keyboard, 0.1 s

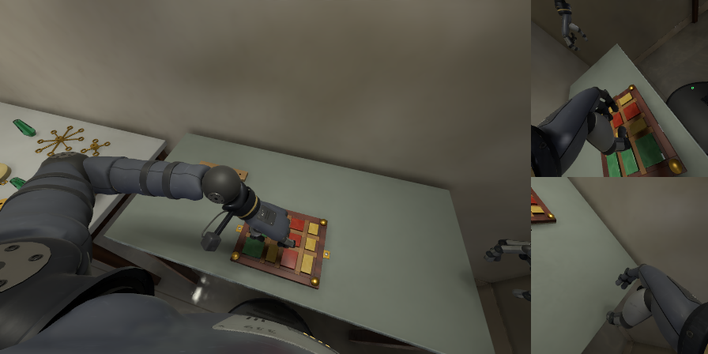R 512 469 97, 0 100 0, -7 0 100, 54, tips 15 12 124, 24 81 126, 6 81 126, -10 40 66, -21 39 59. L 14 514 180, 1 100 0, -96 1 29, 18, tips 17 -24 106, 17 -70 108, 6 -44 74, -10 -40 66, -22 -39 59. Base. Camera 634, 0 80 60, 100 0 0

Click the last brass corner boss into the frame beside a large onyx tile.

L> a23 r3 w14
